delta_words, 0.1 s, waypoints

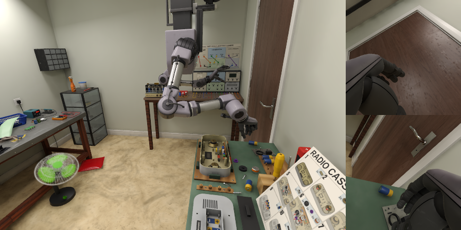R 385 454 854, 18 98 3, 73 -15 67, 23, tips 15 28 124, 22 66 125, 5 66 125, -11 40 66, -27 38 59. L 427 209 1427, 93 16 -32, -18 98 -1, 96, tips 15 12 123, 26 -105 124, 5 -106 125, -16 -106 122, -40 -102 103. Base. Camera 590, -1 35 94, 100 4 0

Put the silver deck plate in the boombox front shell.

R right 32 down 7 away 1 tipnear 1 ccw 10 close 1t500500500i500500500m500500500r500500500l500500500 L right 0 tipaway 0i500500500m500500500 B501500500
